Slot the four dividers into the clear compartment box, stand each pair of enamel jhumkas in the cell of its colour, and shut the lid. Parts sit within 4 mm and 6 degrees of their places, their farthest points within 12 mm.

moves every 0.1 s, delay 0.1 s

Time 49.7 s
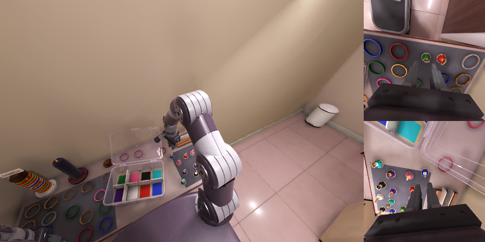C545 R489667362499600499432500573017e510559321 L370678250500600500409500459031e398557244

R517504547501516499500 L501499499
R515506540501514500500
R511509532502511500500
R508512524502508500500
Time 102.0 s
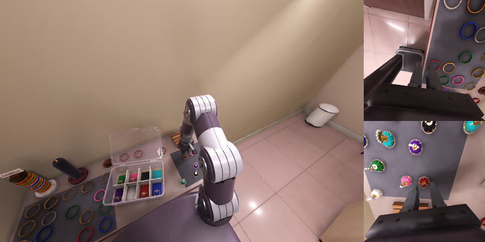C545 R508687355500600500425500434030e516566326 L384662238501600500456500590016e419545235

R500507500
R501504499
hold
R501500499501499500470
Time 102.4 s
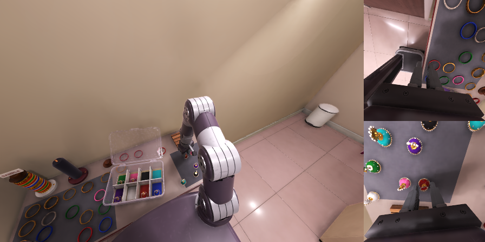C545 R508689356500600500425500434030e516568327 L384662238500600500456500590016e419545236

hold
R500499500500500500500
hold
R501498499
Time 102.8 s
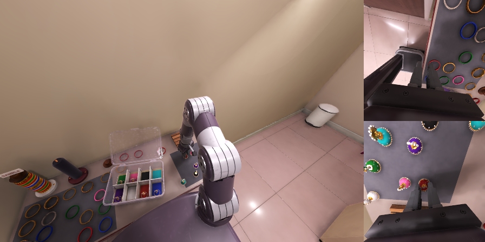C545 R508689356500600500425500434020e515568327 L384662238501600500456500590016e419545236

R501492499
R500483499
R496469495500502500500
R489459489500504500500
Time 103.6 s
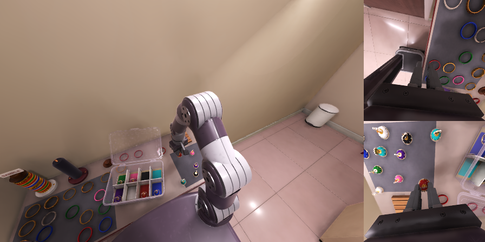C545 R492667343501600501416502446020e511553307 L384662238500600500456500590016e419545236

R448495457499514501500
R449498456499514501500
R450499457499514502500
R453500459498514502500
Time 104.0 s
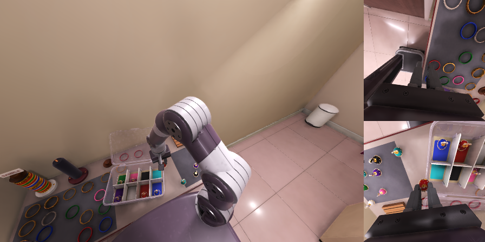C545 R469666325502600502406502466020e501552298 L384662238500600500456500590016e420545236

R458500464498512501500
R463500468499510501500
R471500474499508501500
R478500480499507501500
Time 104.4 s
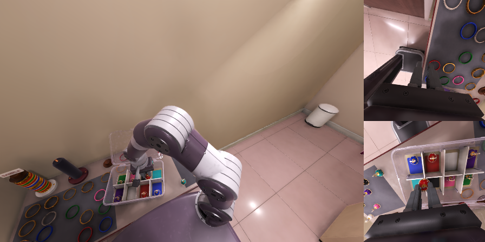C545 R453666311502600501402502481020e493554292 L384662238500600500456500590016e420545236

R485500487499505501500
R492500493
R497499497500501501500
R499499498
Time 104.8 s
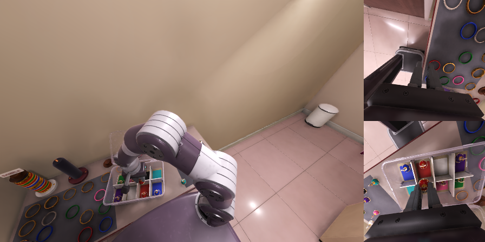C545 R449666307501600500401501485020e491555291 L384662238501600500456500590016e420545236

R500499499500500500500
R501500500
hold
hold
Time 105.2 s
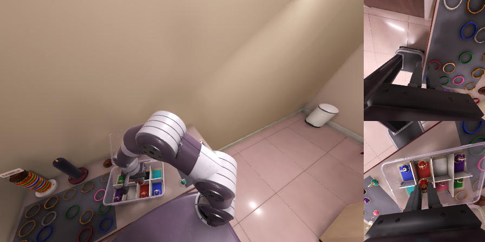C545 R448666307501600500401501485020e490555291 L384662238501600500456500590016e420545236

hold
R501499500
R501500500
R501506500
R501514500
R502524499500500501500
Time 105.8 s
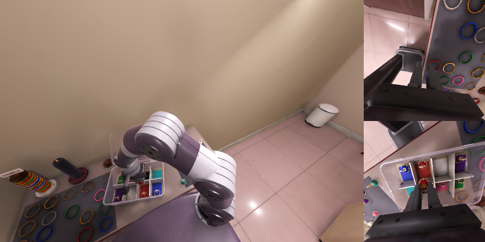C545 R448669307502600500401501485020e488557291 L384662238501600500456500590016e420545236

R502531499
R502530500
R502527500
R501521500
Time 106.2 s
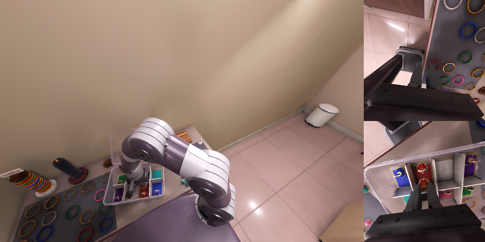C545 R449683307501600500401501486020e482565294 L384662238501600500456500590016e420545236

R501516500
R501510500
R501505500
R501502500
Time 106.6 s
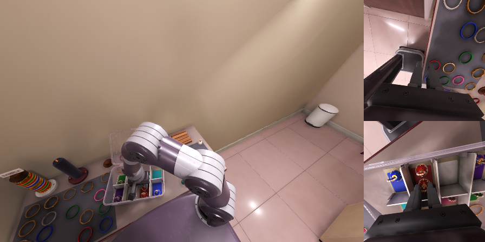C545 R449688307501600500401501486020e479568295 L384662238501600500456500590016e420545236

R501501499500500501511
hold
R501499500500500500500
R501499500
R501498500
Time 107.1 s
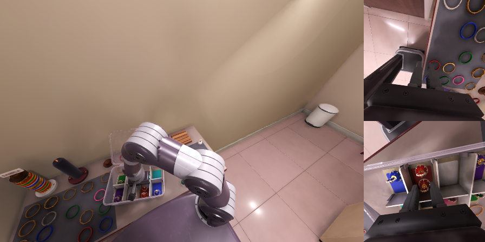C545 R449688307500600500401500486031e479568295 L384662238501600500456500590016e420545236

R501493500
R502484500
R506472501500498500500
R512465502500496499500
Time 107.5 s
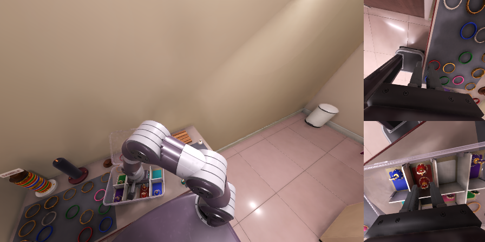C545 R450681307500600500401500484031e483563294 L384662238501600500456500590016e420545236

R526470506500491499500
R540478510499485498500
R551489513498480497500
R558497514498478497500
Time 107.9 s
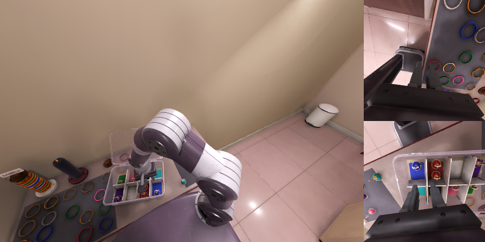C545 R465671311502600499407501464031e496554294 L384662238501600500456500590016e420545236

R560500515499477497500
R560500515499476496500
R561500515498476496500
R560500515498477497500
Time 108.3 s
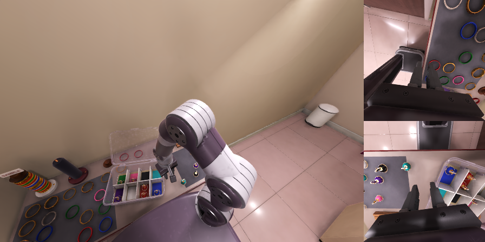C545 R491671317506600497425502434031e509551297 L384662238501600500456500590016e419545236

R559500515498478497500
R556501514498479496500
R549503512498481496500
R541506510498484497500
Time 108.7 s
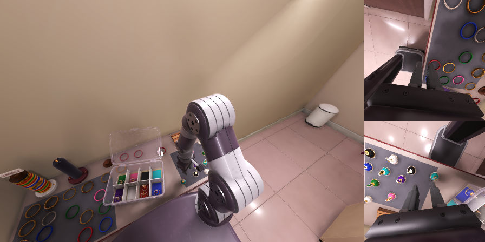C545 R514672323509599495449500414031e518550302 L384662238501600500456500590016e419545236

R530511507499488498500
R520514505499492498500
R511513503500496498500
R505509502501498499500
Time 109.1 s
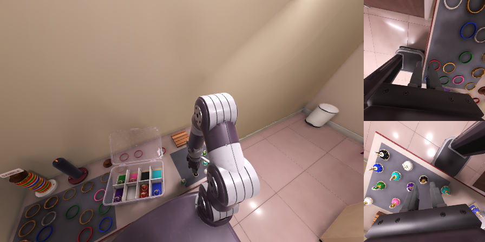C545 R523678325511599494461499408031e521554308 L384662238501600500456500590016e419545236

R502504500
R501501500
hold
hold
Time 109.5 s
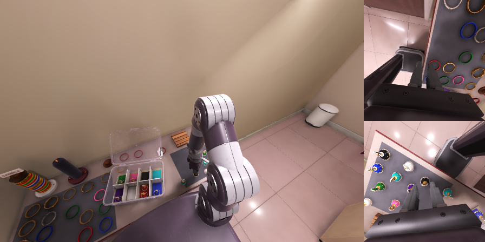C545 R523679325511599495461500408031e521555309 L384662238500600500456500590016e419545236

hold
R501504500
R501510499500500499500
R501514499
R501516500
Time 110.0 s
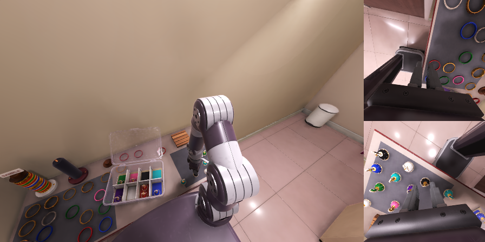C545 R523682325512599495461500408031e520558311 L384662238500600500456500590016e419545236

R501515500
R501512500
R500507500
R500503500
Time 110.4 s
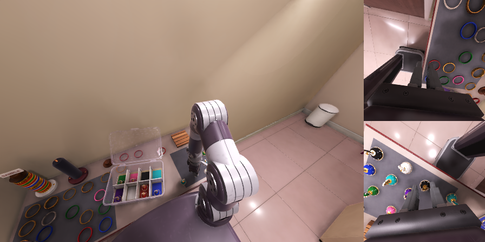C545 R524688325512599495461500408031e520563313 L384662238500600500456500590016e419545236

R500501500
R500500500500500500470
R501500500
hold
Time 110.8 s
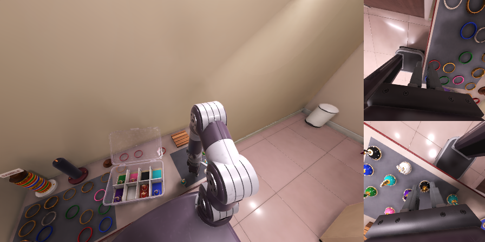C545 R524689325513599495461500408020e520563314 L384662238500600500456500590016e419545236

hold
R500499500
R500492500
R500483499500499500500
R496470498500496500500
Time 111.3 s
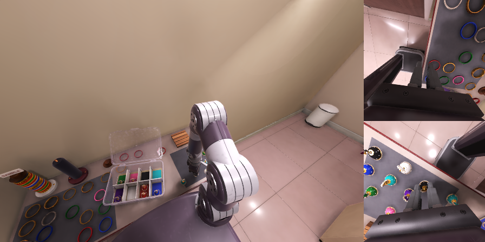C545 R523686325512599495461500408020e520560312 L384662238500600500456500590016e419545236

R490461498499492500500
R478462497498483502500
R466468496498473503500
R457478495499466503500
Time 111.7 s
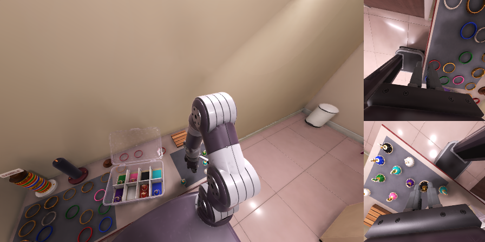C545 R516671324512599497481499402020e518548300 L384662238500600500456500590016e419545236

R453488495499463504500
R451495495499462504500
R452498495499462503500
R452500495500461502500
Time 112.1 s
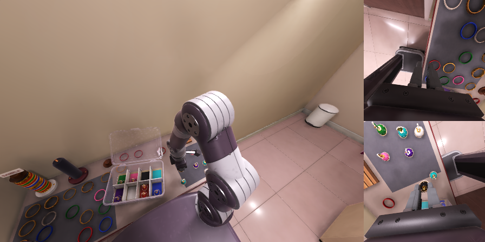C545 R496666323509600502536499407020e511547296 L384662238500600500456500590016e419545236

R451500495500461502500
R451500495501461502500
R452500495501462501500
R453500495501463500500
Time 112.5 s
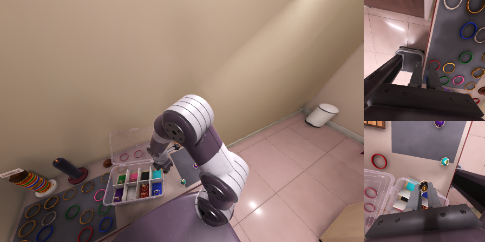C545 R475666321505600507582500442020e500549295 L384662238500600500456500590016e420545236

R454499495502464500500
R460499496502468500500
R466500497502472500500
R473500497502477500500
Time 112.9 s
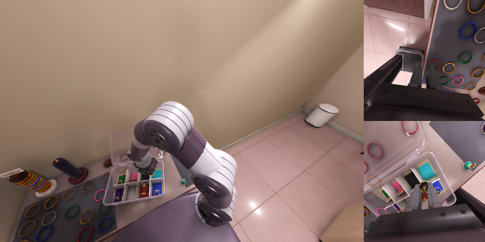C545 R456666319502599511599500489020e492553294 L384662238500600500456500590016e420545236

R480499498502483500500
R486499499501489500500
R493500499500494500500
R497499500500497501500
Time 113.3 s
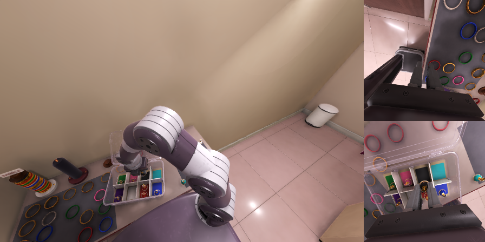C545 R447666318500599514599499512020e488554293 L384662238501600500456500590016e420545236

hold
hold
R501500499
hold
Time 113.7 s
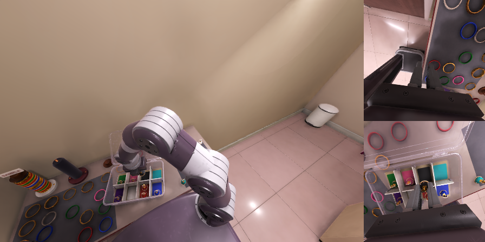C545 R447666318499599514599499514020e488554293 L384662238501600500456500590016e420545236

hold
hold
hold
hold
R501506500
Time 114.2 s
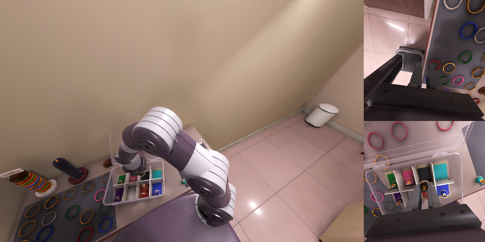C545 R447666318499599513599499514020e488554293 L384662238501600500456500590016e420545236

R501514500500499500500
R501524500
R501531500
R501532500500500501500
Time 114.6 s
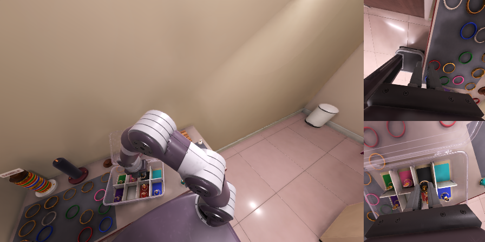C545 R447676318499599513599499515020e482560295 L384662238501600500456500590016e420545236

R501527500
R501521500
R501516500
R501510500
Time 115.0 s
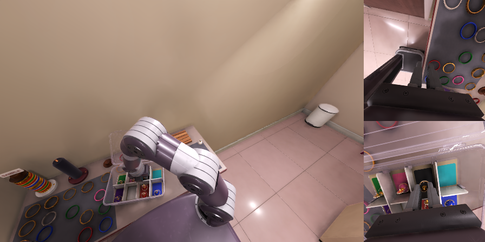C545 R447687318499599513599500515020e477567298 L384662238501600500456500590016e420545236

R501505500
R501502499
R501501499501500501511
hold
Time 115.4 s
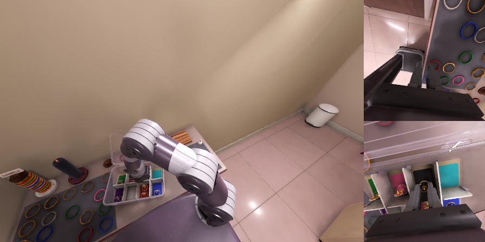C545 R447688318498599514599500515031e477568298 L384662238501600500456500590016e420545236

R501499500500500500500
hold
R502498500
R501492500
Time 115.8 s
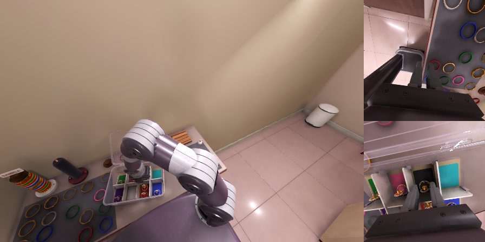C545 R447688318498599514599500515031e477568298 L384662238501600500456500590016e420545236

R501484500
R504471501500501500500
R508461503499502500500
R518462509499506501500
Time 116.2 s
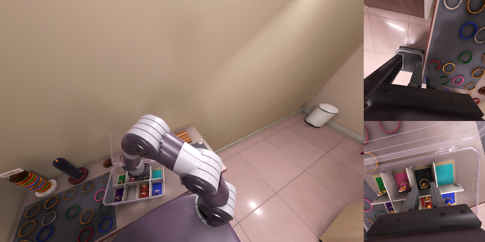C545 R448677319498599514599500513031e484560296 L384662238501600500456500590016e420545236

R529470517498510501500
R541482524497513501500
R549493529497516501500
R554498532497518501500
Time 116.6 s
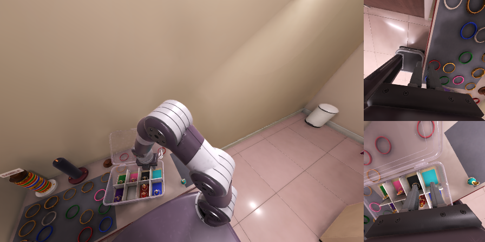C545 R464668329497599510600503494031e497552300 L384662238501600500456500590016e420545236

R554499532497518500494
R555500532497519500500
R555500532498519500500
R555500532498518500500
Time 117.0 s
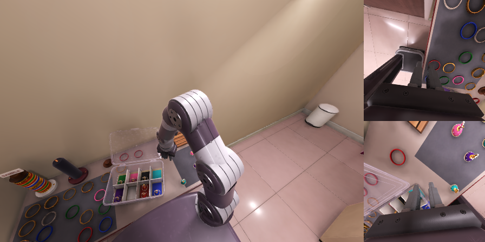C545 R487668342498600506594504467025e509551308 L384662238501600500456500590016e419545236

R555500532497518499500
R552500531498518499500
R550502529498517499500
R542508523498514499500
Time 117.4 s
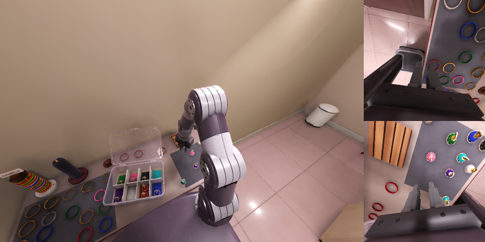C545 R510668355498600502582503443025e520552316 L384662238501600500456500590016e419545236

R534515519499511499500
R523520513500507499500
R513521507500504499500
R506516503
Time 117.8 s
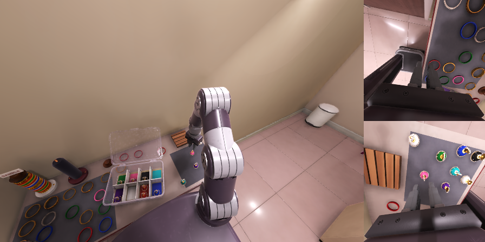C545 R520676361498600500575501434025e524559325 L384662238500600500456500590016e419545235

R502510501
hold
R501501499
hold
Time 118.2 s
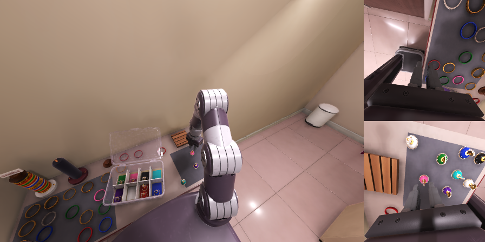C545 R520679361499600500575501434025e524560327 L384662238500600500456500590016e419545236

hold
hold
R500504500500501499500
R500509499
R501514499
